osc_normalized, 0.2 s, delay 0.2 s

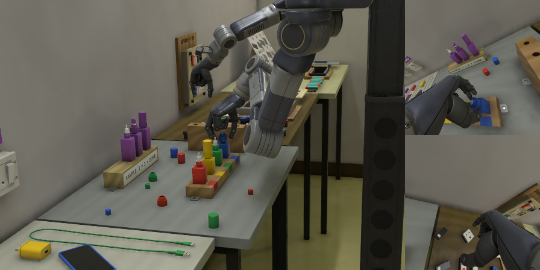R 540 -371 170, 0 1 -100, 88 -48 0, 47, tips 15 4 124, 15 89 125, 6 43 74, -10 40 66, -22 39 60. L 368 -41 101, 1 -1 -100, -92 -40 -1, 35, tips 15 -22 124, 24 -72 125, 7 -72 125, -10 -40 66, -22 -39 59. Base. Camera -116 1641 576, 30 -92 -26, -95 -30 -4

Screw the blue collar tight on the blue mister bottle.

[0.000, 0.000, 0.000, 0.000, 0.000, 0.000, 0.03, 0.000, 0.000, 0.000, 0.000, 0.000, 0.000, 0.000, 0.000, 0.000, 0.000, 0.000, 0.000, 0.000, 0.000, 0.000, 0.000, 0.006, 0.002, 0.000, 0.000, 0.000, 0.72, 0.000, -0.058, 0.000, 0.005, 0.059, 0.000, 0.000, 0.050, 0.000, 0.000, 0.000, 0.000, 0.000, 0.000, 0.000, 0.000, 0.000, 0.000]
